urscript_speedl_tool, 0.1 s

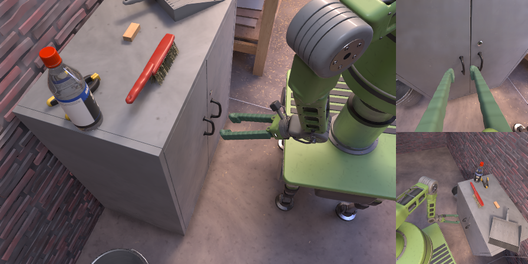R 86 911 591, -72 57 40, 47 -3 88, 56. Camera 1550, -3 85 53, 100 4 0

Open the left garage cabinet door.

speedl(in_tool([-0.055, 0.025, 0.083, 0.00, 0.00, 0.00]), a=5)
rq_move(154)
